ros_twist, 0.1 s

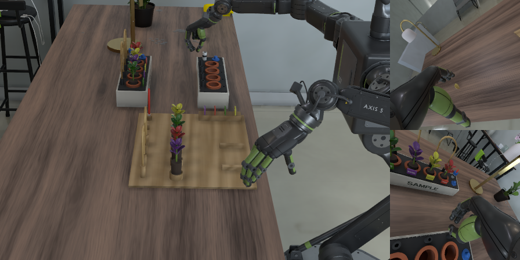R 518 -628 148, -1 1 -100, 86 -51 -1, 8, tips 16 37 122, 23 60 124, 6 60 124, -10 40 64, -21 39 58. L 368 421 259, 1 0 -100, -96 -26 -1, 96, tips 15 12 123, 21 -106 124, 4 -106 125, -13 -107 122, -28 -104 102. Base. Camera 576 1562 1008, -3 -87 -49, -100 1 3

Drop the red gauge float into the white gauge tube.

right_twist: {linear: {x: 0.092, y: 0.205, z: 0.003}, angular: {x: -0.01, y: -0.01, z: 0.36}}
right_gripper: {position: 0.019}
right_thumb: {thumb_x: 0.000, thumb_y: 0.000, thumb_z: 0.000}
right_index: {index_x: -0.003, index_y: -0.019, index_z: -0.003}
right_middle: {middle_x: 0.000, middle_y: 0.000, middle_z: 0.000}
right_ring: {ring_x: 0.000, ring_y: 0.000, ring_z: 0.000}
right_little: {little_x: 0.000, little_y: 0.000, little_z: 0.000}
left_twist: {linear: {x: 0.000, y: 0.000, z: 0.000}, angular: {x: 0.00, y: 0.00, z: 0.00}}
left_gripper: {position: 0.096}
left_thumb: {thumb_x: 0.000, thumb_y: 0.000, thumb_z: 0.000}
left_index: {index_x: 0.000, index_y: 0.000, index_z: 0.000}
left_middle: {middle_x: 0.000, middle_y: 0.000, middle_z: 0.000}
left_ring: {ring_x: 0.000, ring_y: 0.000, ring_z: 0.000}
left_little: {little_x: 0.000, little_y: 0.000, little_z: 0.000}
cmd_vel: {linear: {x: 0.000, y: 0.000}, angular: {z: 0.00}}
